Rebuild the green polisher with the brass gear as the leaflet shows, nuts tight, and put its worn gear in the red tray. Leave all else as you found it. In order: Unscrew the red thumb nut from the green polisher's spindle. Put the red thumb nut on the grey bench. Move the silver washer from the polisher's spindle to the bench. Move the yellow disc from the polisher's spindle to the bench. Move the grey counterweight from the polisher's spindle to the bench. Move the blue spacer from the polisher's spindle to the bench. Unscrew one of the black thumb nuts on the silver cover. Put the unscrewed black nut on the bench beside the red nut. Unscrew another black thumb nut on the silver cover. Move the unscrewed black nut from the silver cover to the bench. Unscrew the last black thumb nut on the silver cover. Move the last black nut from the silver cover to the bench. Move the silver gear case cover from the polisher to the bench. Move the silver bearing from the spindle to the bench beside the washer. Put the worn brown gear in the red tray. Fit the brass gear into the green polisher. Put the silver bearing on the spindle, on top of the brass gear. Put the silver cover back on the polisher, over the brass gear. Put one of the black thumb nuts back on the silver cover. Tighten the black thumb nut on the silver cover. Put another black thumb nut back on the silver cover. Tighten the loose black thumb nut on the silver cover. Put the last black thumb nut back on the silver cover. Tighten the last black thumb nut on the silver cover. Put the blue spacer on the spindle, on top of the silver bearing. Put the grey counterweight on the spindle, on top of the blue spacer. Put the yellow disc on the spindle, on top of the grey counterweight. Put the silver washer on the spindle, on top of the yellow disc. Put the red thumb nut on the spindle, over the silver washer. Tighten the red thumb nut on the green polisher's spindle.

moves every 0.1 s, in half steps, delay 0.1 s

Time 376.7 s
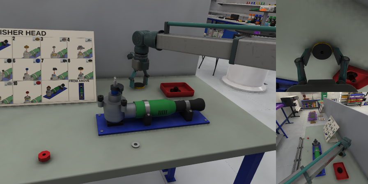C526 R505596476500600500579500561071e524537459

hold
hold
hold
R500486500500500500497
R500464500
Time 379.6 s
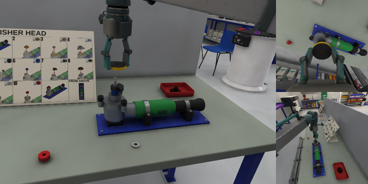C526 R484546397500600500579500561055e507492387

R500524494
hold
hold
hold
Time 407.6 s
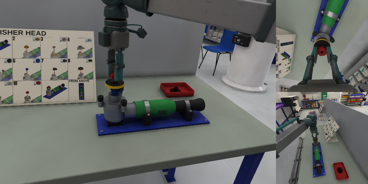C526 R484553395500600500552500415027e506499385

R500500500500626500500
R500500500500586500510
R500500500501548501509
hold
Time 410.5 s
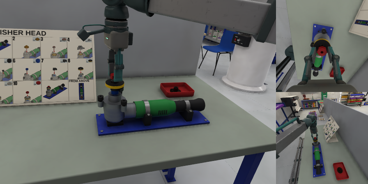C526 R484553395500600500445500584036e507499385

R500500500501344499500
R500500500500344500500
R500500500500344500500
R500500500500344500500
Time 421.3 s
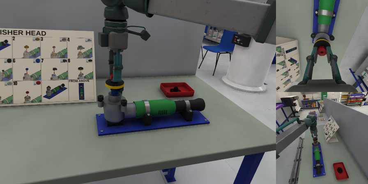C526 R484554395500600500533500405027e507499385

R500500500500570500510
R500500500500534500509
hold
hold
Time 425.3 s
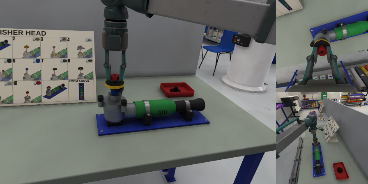C526 R484554395500600500600500492027e506499385

R500502500500656500500
R500502500500654500500
R500500500500640500500
R500500500501622501500
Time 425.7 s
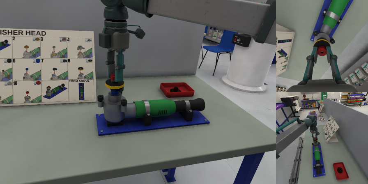C526 R484554395500600500560500420027e506499385

R500500500501596501500
R500500500501572501500
R500500500501546501500
hold
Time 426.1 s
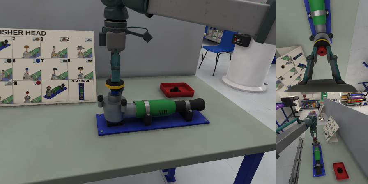C526 R484554395500600500513500401027e506499385

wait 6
R503500500
hold
hold
R503500500500506500510
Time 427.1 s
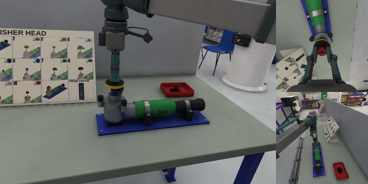C526 R484554395500600500508501400027e507499385

R503500500500506500509
hold
hold
hold
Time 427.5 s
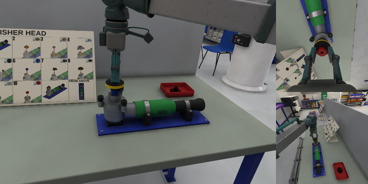C526 R484554395500600500506500400036e507499385

hold
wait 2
R500482500
R500460500500498500534
R506432497500496500500
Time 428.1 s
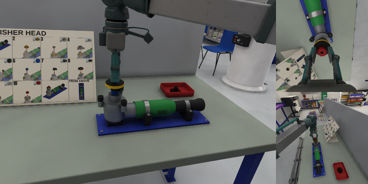C526 R484554395500600500505500400036e507499385

R516412493500490500500
R537404484499478499500
R558404474499464499500
R570412469500456500500
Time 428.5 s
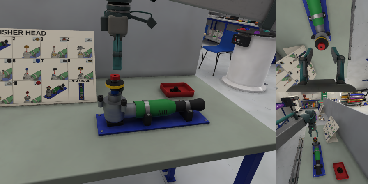C526 R486541394500600500510500401065e509488384

R571424467500456500500
R558442474500464500500
R543458481500472500500
R526476489
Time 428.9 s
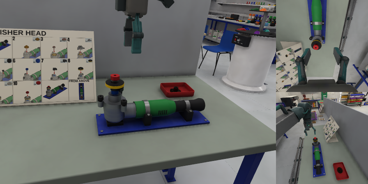C526 R497528389500600500533500405070e519477379

hold
hold
R500498500
hold
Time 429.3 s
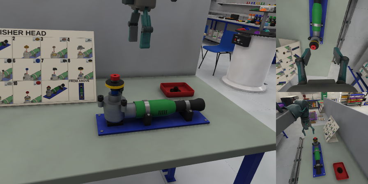C526 R500525388500600500539500408070e523474378

hold
hold
hold
hold
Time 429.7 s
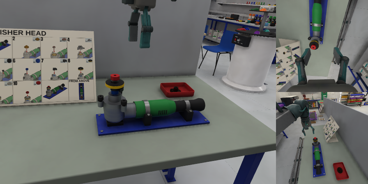C526 R500525388500600500539500408070e523474378

hold
hold
hold
hold
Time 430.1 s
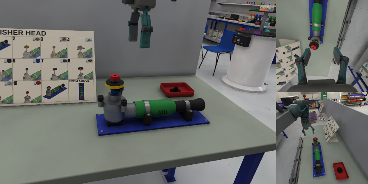C526 R500525388500600500539500408070e523474378

done
